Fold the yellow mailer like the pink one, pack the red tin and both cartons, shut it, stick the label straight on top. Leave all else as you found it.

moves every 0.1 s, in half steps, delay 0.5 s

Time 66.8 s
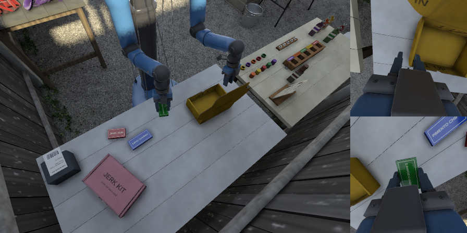C564 R505697355504597474402499481050e457666430 L601695401514597480417500444032e553663477

R604500524500484500500
R604500524501484497500 L501500502
R599500524501484497500
R589500522500484500500
R566500516500488500500
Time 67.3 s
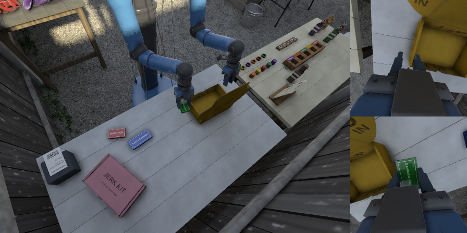C564 R534698362509597475406500466050e469664424 L601695401514597480417501444032e553663477

R543500510
R519498506499498498500
R504498503
hold
hold
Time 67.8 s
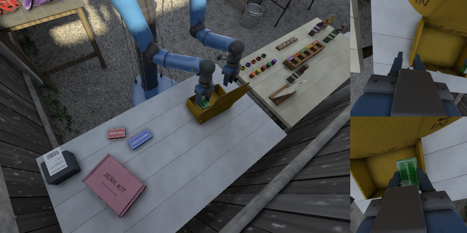C564 R564698369512597477413499451050e488656419 L601695401514597480417500444032e553663477

hold
hold
R498514501500498500500
R499534503
R499558503
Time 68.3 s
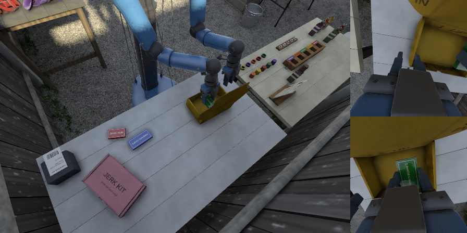C564 R568698370513596477414500450050e490655419 L601695401514597480417500444032e553663477

R498574501
R498576501
R500566500
R500546500
R500526500500500500511
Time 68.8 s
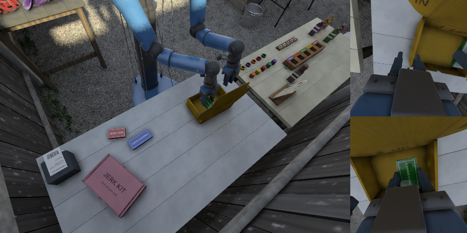C564 R568703370513597477414500449050e489656419 L601695401514597480417500444032e553663477

R500512500
hold
hold
R498496501
R498484501 L507500505
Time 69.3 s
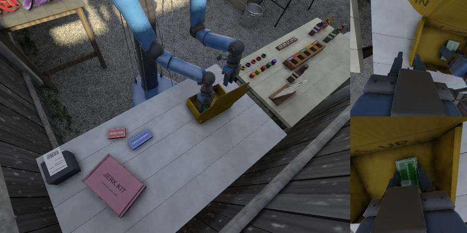C564 R568721370513597477414500449050e489656419 L601695401514597480417500444032e553663477

R500466500 L518500513
R501438502 L534498523
R498414501500500500531 L547498532
R488406495500504500500 L555500538
R470416490500512500500 L554500536
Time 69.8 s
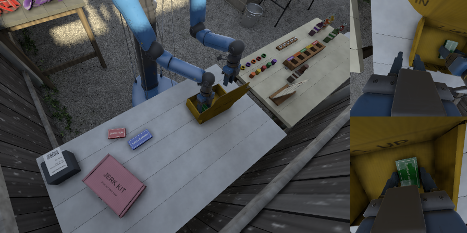C564 R568721370513597478414500449061e489656419 L601695401514597480417500445032e553663477

R438450479500524500500 L540498527500498500500
R409484470501534502500 L523498515
R394498463501540502500 L508500507
R394500463500544500500
R395500465500544500500
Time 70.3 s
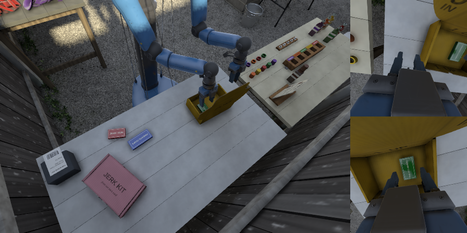C564 R566701369513596477413500451068e488656419 L613695409514597480417500445032e556663479

R396500467501544502500 L500498500
R398502466501546502500
R398502466500546500500
R396500467498546501500
R396500467499548503500
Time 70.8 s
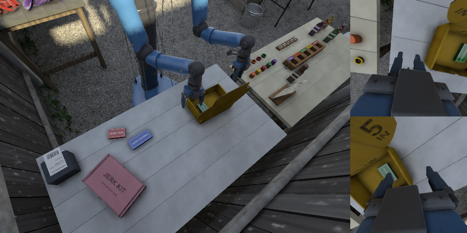C564 R540697361505597474401501484092e476661421 L617695412514597480417500444032e558663480

R396500467501548502500
R396498467500548500500
R397500469498548501500
R397500469499548503500
R399500468501546502500
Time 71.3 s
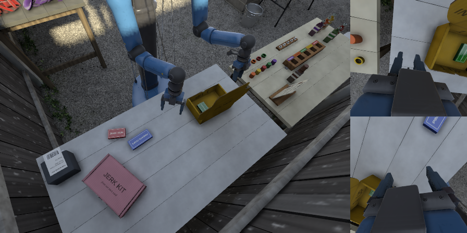C564 R511697351493597475404501528092e465664423 L617695412514597480417500444032e558663480

R399500468500546500500
R399500468500546500500
R399500468501544502500
R399498468499542503500
R400500470498542501500
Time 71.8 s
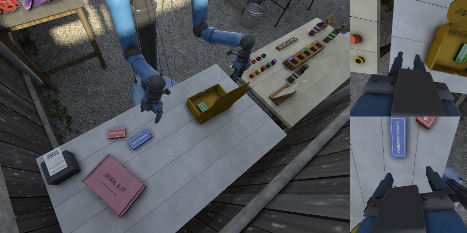C564 R483697342483597481427500568092e459665422 L617695412514597480417500444032e558663480

R402504469500540500500
R410512471501534502500
R439538481499524503500
R470560490498512501500
R490556498
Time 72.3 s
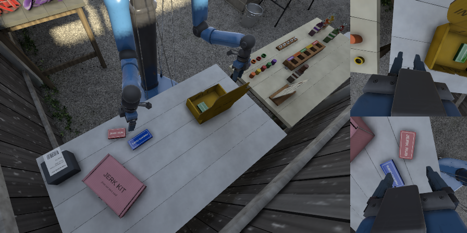C564 R452697333476597491466500594092e454663414 L617695412514597480417500444032e558663480

R500538500
R503518501
hold
R500500500
hold
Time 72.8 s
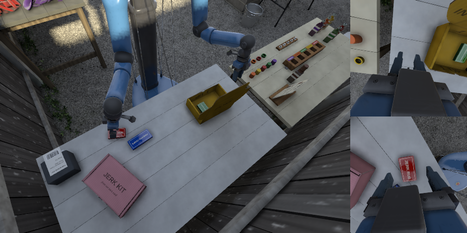C564 R437707328475597496485500599092e451662409 L617695412514597480417500444032e558663480

R500502500500500500496
R500512500
R502524499500502500500
R504538498
R503544496500502500496
R501540497500502500500
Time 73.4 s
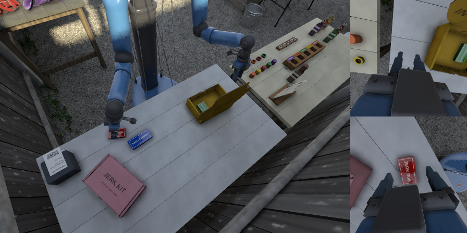C564 R437711328475597496484500599092e450662410 L617695412514597480417500444032e558663480

R501530497500502500496
R502516499
R502504499500500500496
hold
R500498500500500500496
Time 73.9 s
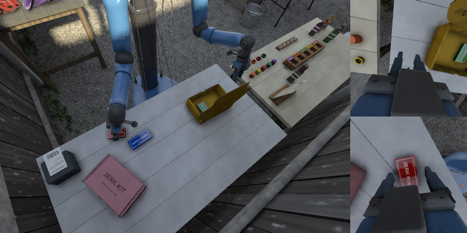C564 R438720328475597497486500599084e451662410 L617695412514597480417500444032e558663480

hold
R498500501500500500496
hold
R500498500500500500496
hold
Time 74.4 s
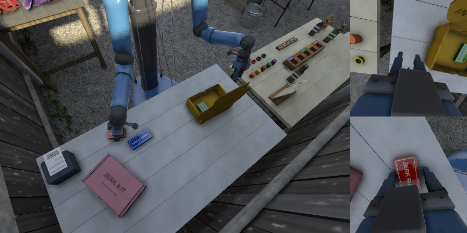C564 R438723327474597497487500599072e451662409 L617695412514597480417500444032e558663480

R500500500500500500496
R500500500
R500500500500500500496
hold
R500500500500500500496
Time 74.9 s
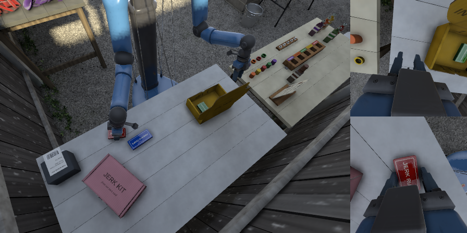C564 R438723327474597497487500599064e451662409 L617695412514597480417500444032e558663480

hold
R500496500500500500496
R500484500
R500464500
R501436502
R504412503500498500500
R522406509500492500500
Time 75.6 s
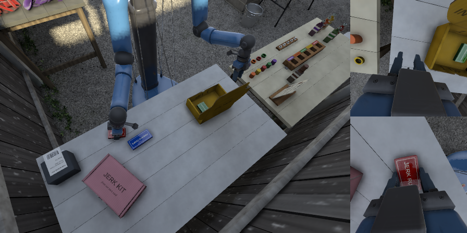C564 R438723327474597497487500599056e451662409 L617695412514597480417500444032e558663480

R544416516500486500500
R572446527500476500500
R593478534500468500500
R601496537501464502500
R603500536502460499500
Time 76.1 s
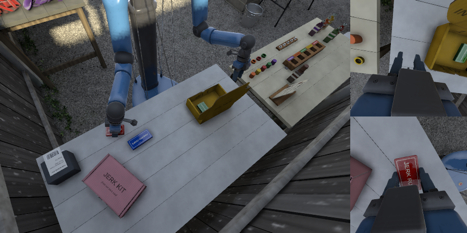C564 R439707328475597496485500599056e451662409 L617695412514597480417500444032e558663480

R603502536502460499500
R603502536500460500500
R603502536499458498500
R606500537501458497500
R606502537502458499500
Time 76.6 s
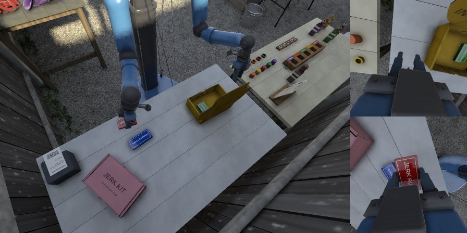C564 R459697335475596490462500593056e456664415 L617695412514597480417500444032e558663480

R603502536500458500500
R604502538500456500500
R606500537501456497500
R606500537501456497500
R604500538502456499500
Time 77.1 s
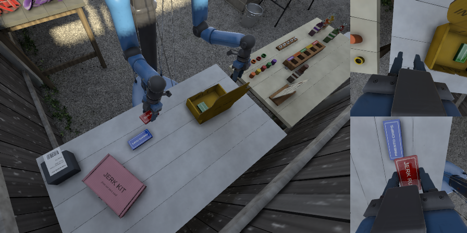C564 R487697345481597482430500571056e460665422 L617695412514597480417500444032e558663480

R604500538500456500500
R606500537499458498500
R604502538501458497500
R604500538502458499500
R604498538500460500500
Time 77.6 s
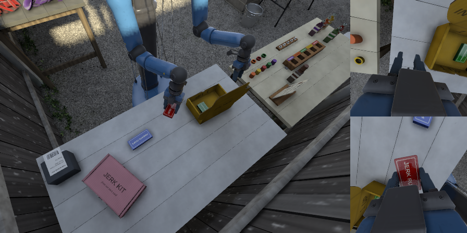C564 R516697355490597476407500536056e467664423 L617695412514597480417500444032e558663480

R604498538499460498500
R604500538501460497500
R602500538502462499500
R599498538500464500500
R591498535499468498500
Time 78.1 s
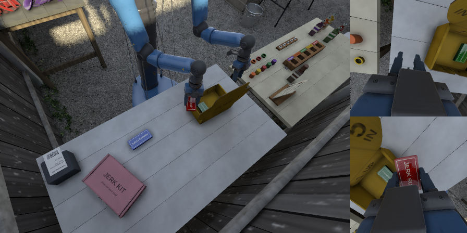C564 R545698365501597474400500496056e479660421 L617695412514597480417500444032e558663480

R569498526499476498500
R543498514500486500500
R519500506502494499500
hold
hold
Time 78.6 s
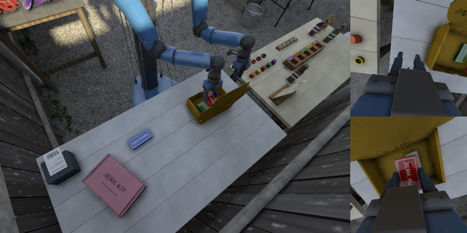C564 R576698377511597477410499457056e498651420 L617695412514597480417500444032e558663480

hold
R500512500
R502532499
R502558499
R500574500
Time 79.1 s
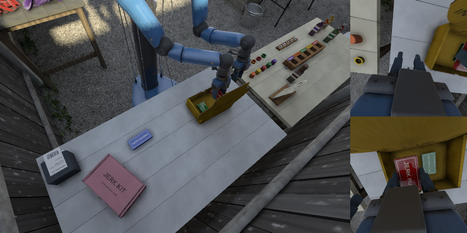C564 R585698380513597478414500449056e502648420 L617695412514597480417500444032e558663480

R498574501
R499564503
R501546502
R500528500500500500510
R498512501
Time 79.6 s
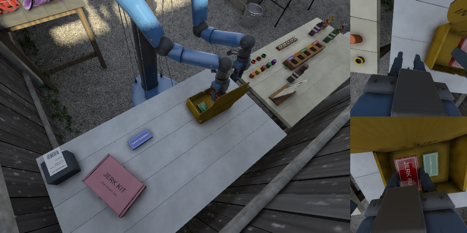C564 R585706380513597478414500449056e502648420 L617695412514597480417500444032e558663480

R498502501
hold
R500496500
R500486500
R500470500
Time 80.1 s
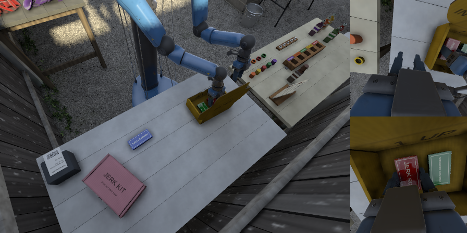C564 R585721380513597478414500449056e504647419 L617695412514597480417500444032e558663480

R500442500
R497418499500502500528
R491408496500504500500
R479412488500508500500
R448444472500516500500
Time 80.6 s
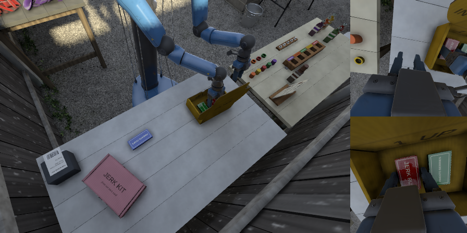C564 R585720380513597478414500449066e503647420 L617695412514597480417500444032e558663480

R420480457500526500500
R409498447501532502500
R406500446499534503500
R407500448498534501500
R408500450500534500500
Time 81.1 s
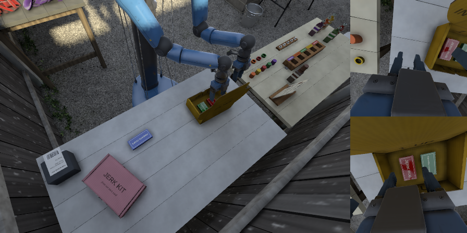C564 R583699379513597478412501452080e500649420 L617695412514597480417500444032e558663480

R408500450501536502500
R408500450501536502500
R408500450498534501500
R408500450498534501500
R409500452500536500500
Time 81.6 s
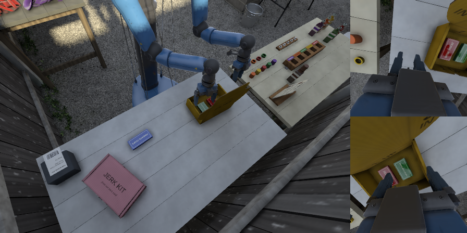C564 R559697365506597475402501479094e487657418 L617695412514597480417500444032e558663480

R409500452500536500500
R409500452501534502500
R409500452501534502500
R409500452498534501500
R409500452498534501500
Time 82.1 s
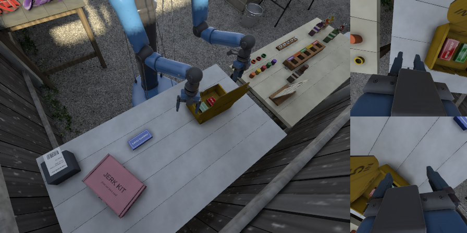C564 R530697350496597475401501516094e474661416 L617695412514597480417500444032e558663480

R409500452498534501500
R409498452501534502500
R409498452501534502500
R411500451498534501500
R412508454498530501500
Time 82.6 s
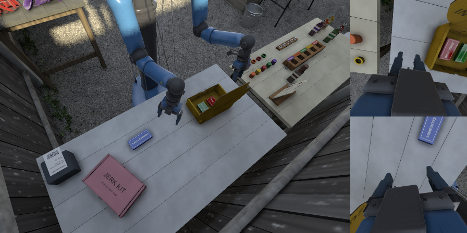C564 R507697338489597477410500545094e468661414 L617695412514597480417500444032e558663480

R421518459500526500500
R448540472500518500500
R477558489498508501500
R495554498
R500536500500500500500
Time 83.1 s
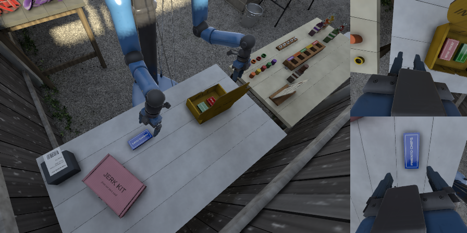C564 R482697324482597482430500571094e463660407 L617695412514597480417500444032e558663480

R501518502
hold
hold
hold
R503512501500500500496
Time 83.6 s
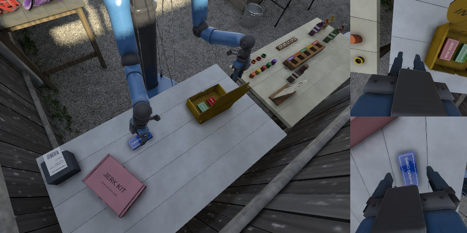C564 R470709318479597485441500581094e460659403 L617695412514597480417500444032e558663480

R504526503
R504538504500498500500
R505544506
R504538504500498500496
R504528503
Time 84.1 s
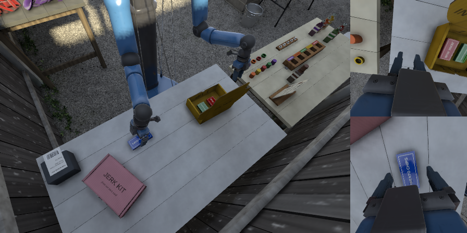C564 R470711318480597485441500581094e460659404 L617695412514597480417500444032e558663480

R503516501498500501496
R501504502
R501498502500500500496
R500498500
R500500500500500500496
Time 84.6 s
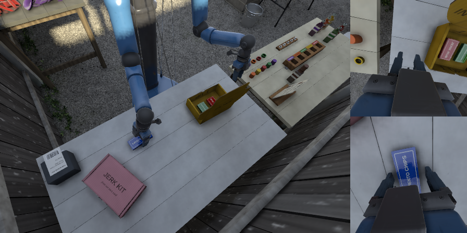C564 R471722319480597485440500580086e460660404 L617695412514597480417500444032e558663480

hold
R500500500500500500496
hold
R500498500499500498496
hold
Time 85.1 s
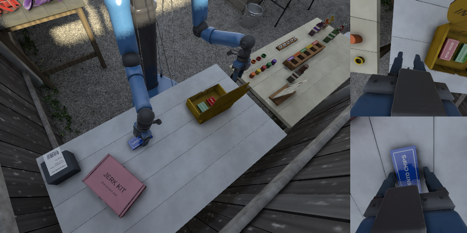C564 R471723319479597485440500580074e460660405 L617695412514597480417500444032e558663480

R500500500500500500496
hold
R500498500500500500496
hold
R498500501500500500496
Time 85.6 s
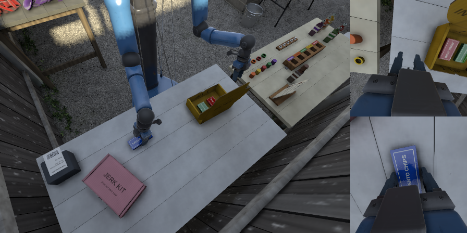C564 R472723319480597484440500580066e460660405 L617695412514597480417500444032e558663480

hold
R500500500500500500496
R500496500
R500486500500500500506
R500470500
